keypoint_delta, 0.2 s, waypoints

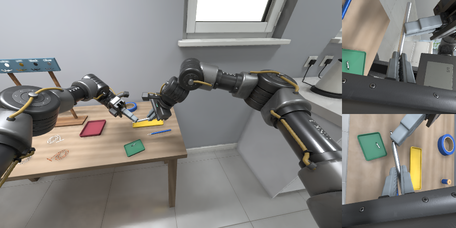R -98 354 464, -56 79 25, -34 -50 80, 9. L -166 357 452, 80 43 -41, 20 -85 -48, 5. Camera 516, 0 58 81, 100 0 0

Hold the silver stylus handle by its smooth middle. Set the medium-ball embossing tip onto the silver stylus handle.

R500501499497495507503503494 L503489493495523512496513511
